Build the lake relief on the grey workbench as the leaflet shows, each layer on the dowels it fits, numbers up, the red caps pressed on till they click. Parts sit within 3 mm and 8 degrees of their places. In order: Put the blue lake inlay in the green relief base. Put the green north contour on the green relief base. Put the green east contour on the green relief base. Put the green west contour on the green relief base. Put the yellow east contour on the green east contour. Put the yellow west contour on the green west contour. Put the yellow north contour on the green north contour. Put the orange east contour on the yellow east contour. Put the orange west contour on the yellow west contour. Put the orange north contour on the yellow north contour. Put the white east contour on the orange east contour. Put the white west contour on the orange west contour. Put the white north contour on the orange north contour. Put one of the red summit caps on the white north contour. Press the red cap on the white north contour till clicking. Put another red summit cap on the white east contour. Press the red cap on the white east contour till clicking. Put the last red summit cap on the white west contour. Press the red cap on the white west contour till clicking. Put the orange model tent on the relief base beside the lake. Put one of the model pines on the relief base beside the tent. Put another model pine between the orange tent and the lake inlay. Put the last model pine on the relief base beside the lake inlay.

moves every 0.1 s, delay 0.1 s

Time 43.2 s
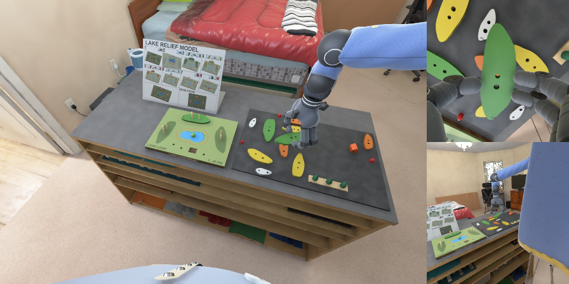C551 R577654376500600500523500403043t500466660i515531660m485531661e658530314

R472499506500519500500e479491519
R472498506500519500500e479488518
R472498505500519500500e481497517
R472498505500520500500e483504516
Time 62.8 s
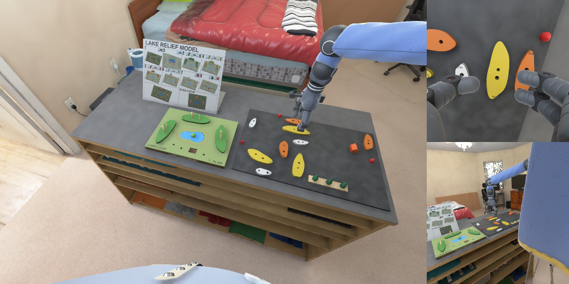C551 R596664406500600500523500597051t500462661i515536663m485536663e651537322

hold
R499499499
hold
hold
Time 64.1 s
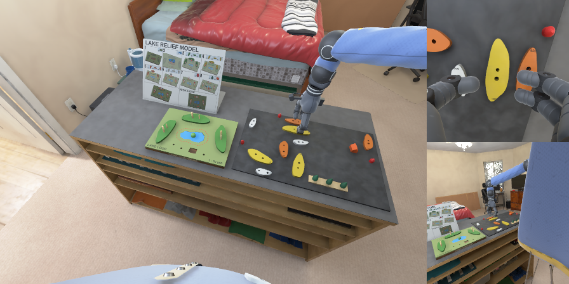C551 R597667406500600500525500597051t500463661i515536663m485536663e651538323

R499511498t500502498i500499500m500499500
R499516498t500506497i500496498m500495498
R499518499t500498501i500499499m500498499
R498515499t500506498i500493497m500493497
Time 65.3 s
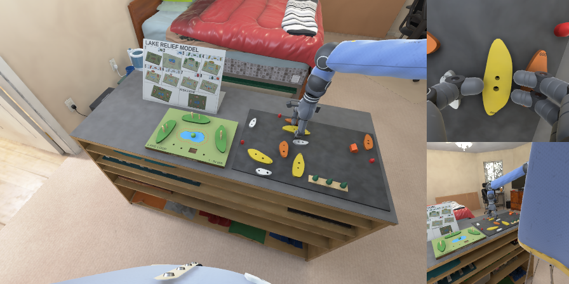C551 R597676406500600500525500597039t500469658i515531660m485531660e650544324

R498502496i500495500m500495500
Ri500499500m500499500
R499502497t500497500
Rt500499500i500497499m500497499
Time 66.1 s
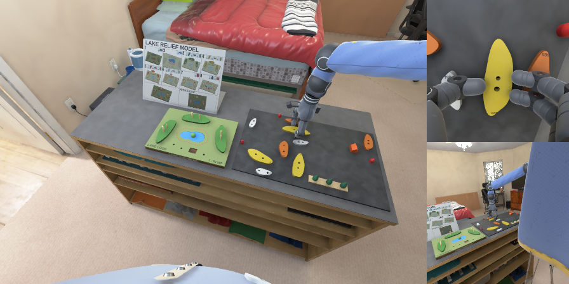C551 R597676405499600500525500597033t500472657i515528660m485528660e651545324

hold
hold
hold
R499494498
R498486498500499500500
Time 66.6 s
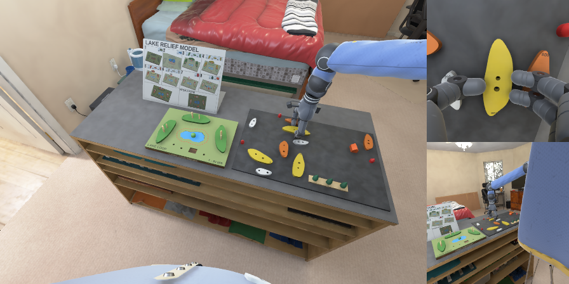C551 R597676405499600500525500597033t500472657i515527660m485528660e651544324

R495474498501493500500t500502500i500497499m500497499
R491467497501486499500t500503500m500497500
R485466497500482499500t500504501i500497501m500497501e494478503
R479470496499481500500t500500501i500500501m500501501e490478506
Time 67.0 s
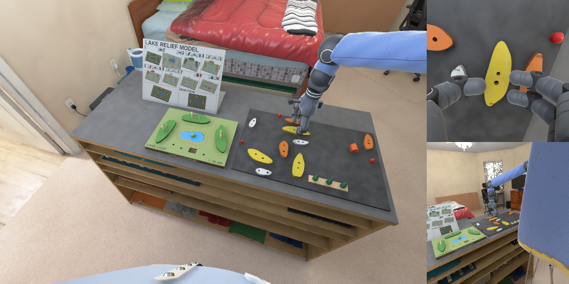C551 R595668405500600501515499599029t500473657i515524659m485524659e652539322

R474475496499481500500t500501500i500498500m500499500
R476483495500485500500t500499500i500499500
R486492497500492500500t500502499i500498499m500497499
Rt500500501i500500501m500500501
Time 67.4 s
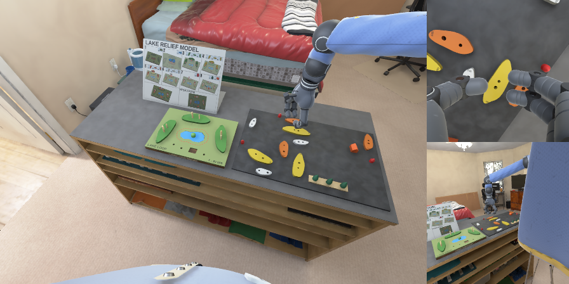C551 R586658403500600500489500599026t500475658i515523660m485523660e648531324

Rt500502500i500499500m500499500
R501498499t500494501i500507501m500507501
R509498501500502500500i500507500m500507500
R517498502500506500500
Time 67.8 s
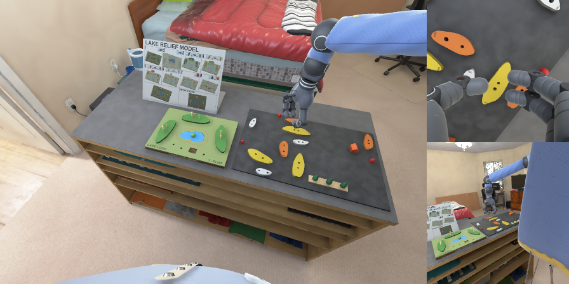C551 R585657403500600500487500599026t500475658i515523660m485523660e648530324

R521501503500512500500
R520506503500517499500
R515514502500519499500
R509519501500518500500e503517500
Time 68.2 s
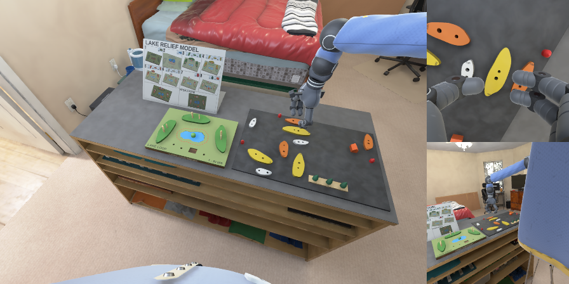C551 R594658405500600500503500600037t500469659i515529660m485529660e651533322

R504518500500514500500e500514502
R500514499500509499500
R498507498
R499500499501501500500
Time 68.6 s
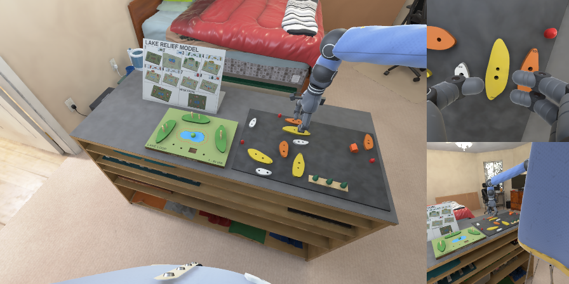C551 R596666405500600499524501597037t500469659i515529660m485529660e651538322

hold
hold
hold
R498505499
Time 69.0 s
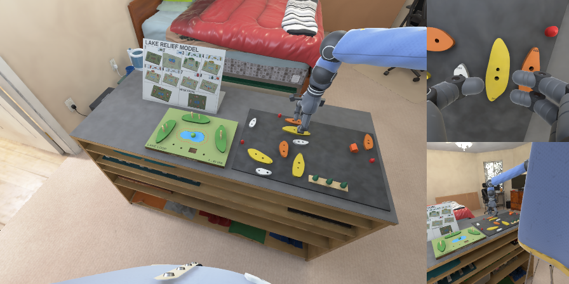C551 R597667405500600500525500597037t500469659i515529660m485529660e652538322

R499512499500501500500
R499518499
R499519499500501500500
R499515499
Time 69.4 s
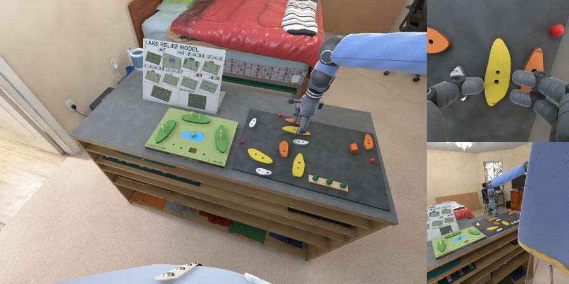C551 R597671405500600500526500597038t500469659i515529660m485529660e652541323

R499508499
R499503499e498502502
hold
hold
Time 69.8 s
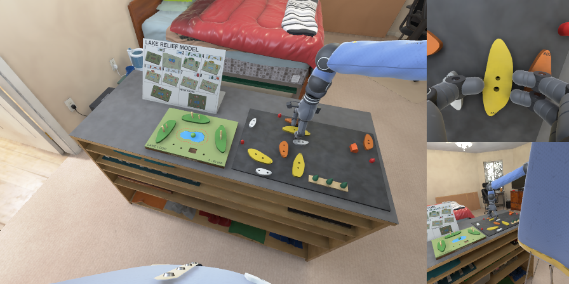C551 R597677405500600500526500597038t500469659i515529660m485529660e651544323

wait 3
R499498499
R500498499
hold
hold
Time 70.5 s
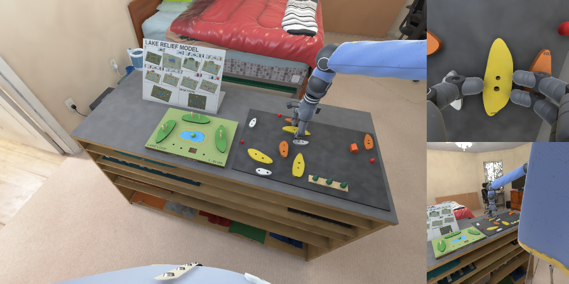C551 R597676405500600500526500597037t500469659i515529660m485529660e651544323

hold
Rt500507500i500495500m500495500
hold
Rt500501500i500499500m500500501
Rt500503498i500499499m500499499
Rt500504497i500498498m500498498
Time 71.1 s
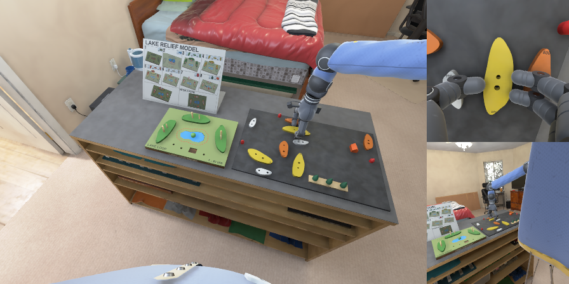C551 R597676405500600500526500597035t500471660i515528661m485528661e651544323

Ri500498499
hold
Rt500505498
hold
Rt500506497i500496499m500496499
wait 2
R498492499
R498484499500499500500
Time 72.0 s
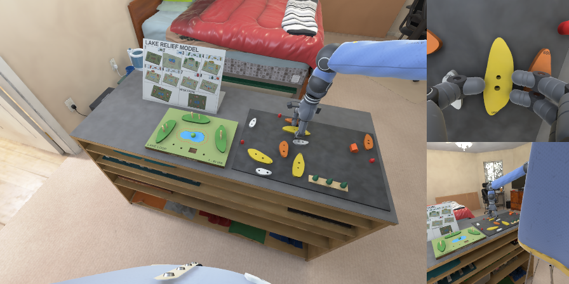C551 R597676405500600500526500597035t500471659i515528660m485528660e651544323

R495474498500493500500
R491468497500486499500
R485466497500482499500e493479504
R478470496499480500500e490478506
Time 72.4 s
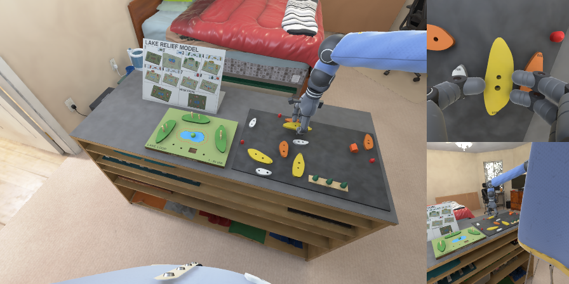C551 R595667404500600501516499599035t500471659i515528660m485529660e652538322

R473476496499481500500
R469481495500481500500
R467486494500481500500
R466489493500481500500
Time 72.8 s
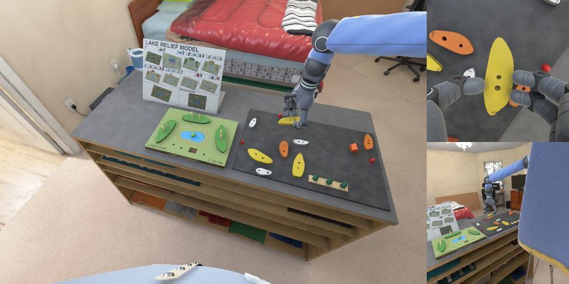C551 R585657403500600500488500599035t500471659i515528660m485529660e648530325

R465493493499481500500e481492514
R464495494499481500500
R464497494500482500500
R464498494500482500500
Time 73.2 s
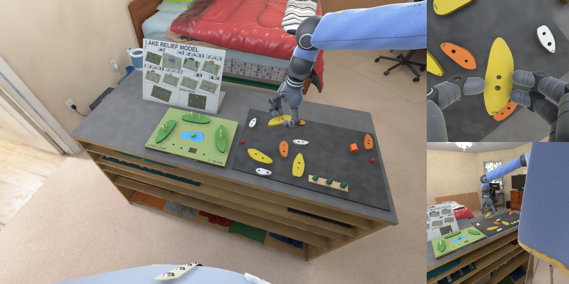C551 R573655401500600500464500593035t500471659i515528660m485529660e640526330

R464499493500481500500e480498514
R464499493500481500500e478495514
R463498494500481500500
R464498494500481500500
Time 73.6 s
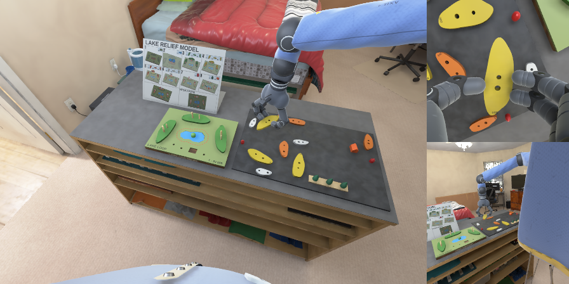C551 R556654398500600500437500578035t500471659i515528660m485529660e632524336

R464499493500481501500
R464499493500481501500
R464499493500482500500e474495513
R464499494500482500500
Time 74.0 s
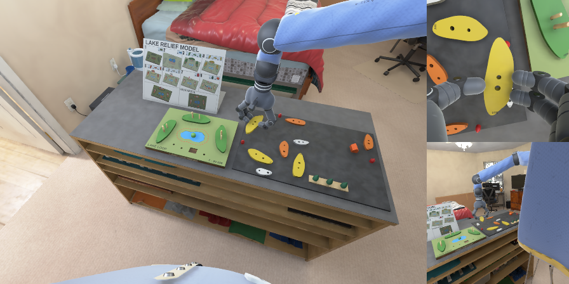C551 R541654396500600500418500557035t500471659i515528660m485529660e623523341

R463499494500481500500
R464500493500481500500
R465501493500481500500
R465502493500481500500e472499511
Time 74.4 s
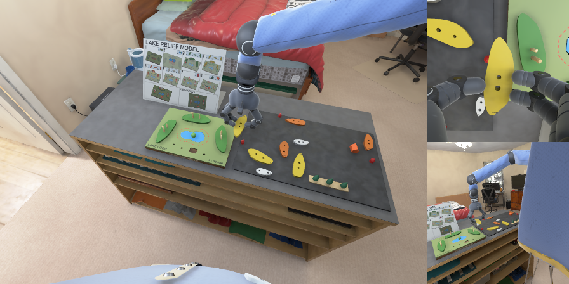C551 R528654394500600500406500535035t500471659i515528660m485529660e611521346

R464503494500481501500e470499511
R466505494500482501500
R476509496500487500500
R487511497501492500500
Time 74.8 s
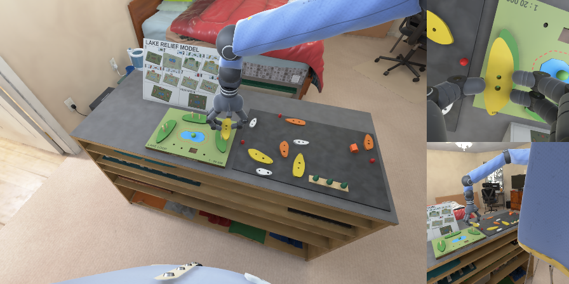C551 R512656392500600500400500505035t500471659i515528660m485529660e599520351

R495507498
hold
hold
hold
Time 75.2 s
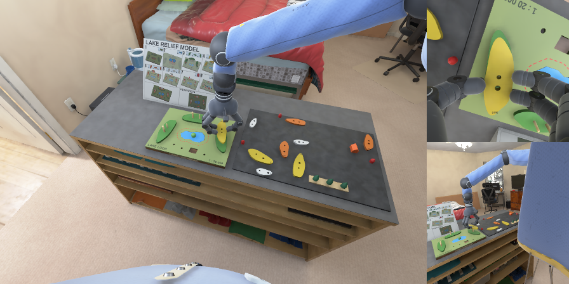C551 R509660391500600500400500498035t500471659i515528660m485529660e596522352

R498500501499500501500
R499502502499501502500
R500504501
R500504500
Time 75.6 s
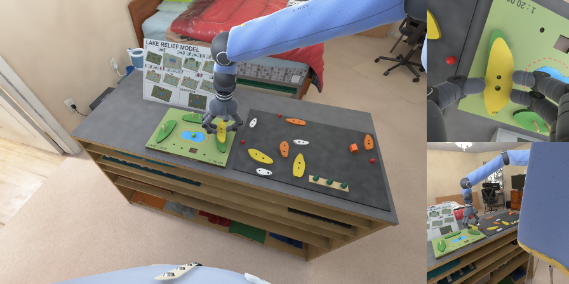C551 R509660392498600499400498498035t500471659i515528660m485529660e597523352

R499505499
R498505499
R498506499
R499506499
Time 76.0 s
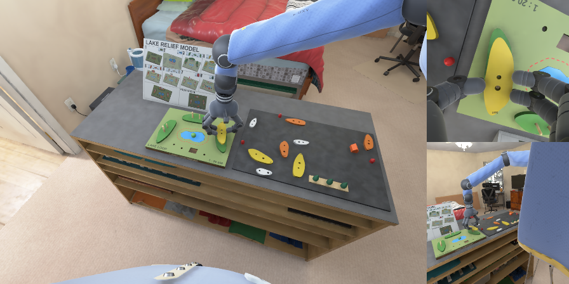C551 R509663392498600499400498499035t500471659i515528660m485529660e597525353

R499507499
R499509500
R499509500
R499508499
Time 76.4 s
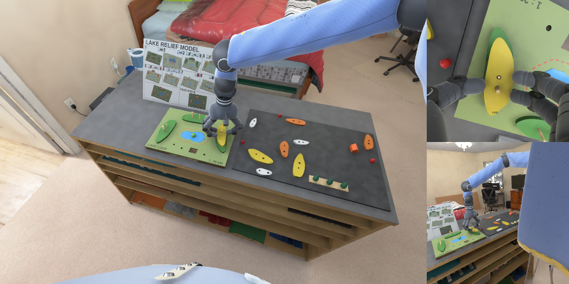C551 R509667392498600499400498499035t500471659i515528660m485529660e597528353

R499507499
R499506499
Re496501501
hold
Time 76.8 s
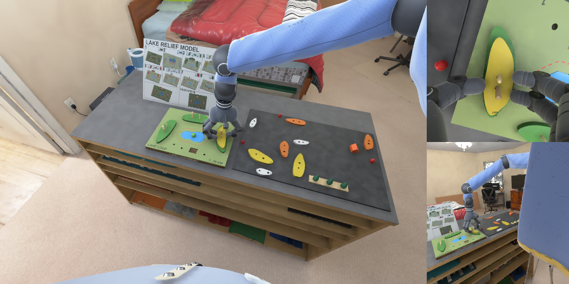C551 R509670392498600499400498499035t500471659i515528660m485529660e597531354

hold
Rt500504499i500496499m500496499
Rt500501500i500499500m500499500
Rt500499500i500501500m500501500
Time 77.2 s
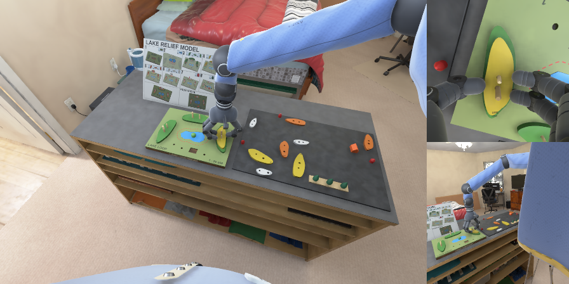C551 R509670392498600500400498499035t500471659i515528660m485529660e597530354

Rt500498500i500503500m500503500
Rt500497500i500504500m500504500
Rt500497500i500503500m500502500
Ri500501500
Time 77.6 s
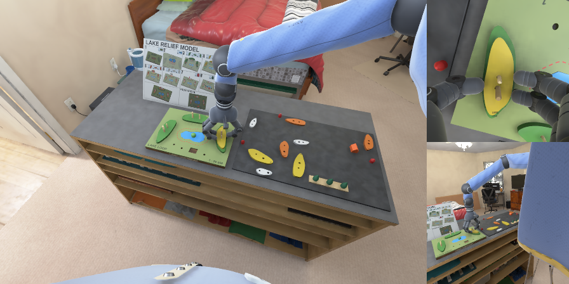C551 R509670392498600500400498499040t500469659i515531660m485531660e597530354

hold
R498498499
R498489499
R501479499
R509472495500501500500e511481493
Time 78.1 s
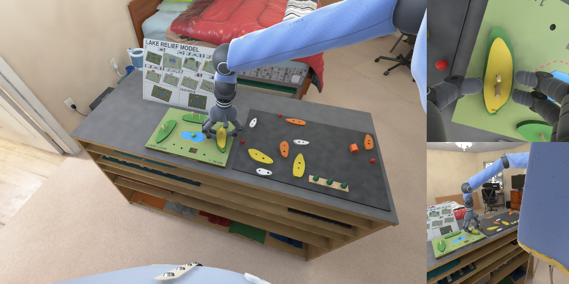C552 R509667392498600500400498499042t500467659i515532660m485532660e597529353

R519471490500502500500
R534479484500504499500
R544491480499507499500
R549498478499508499500e547497479
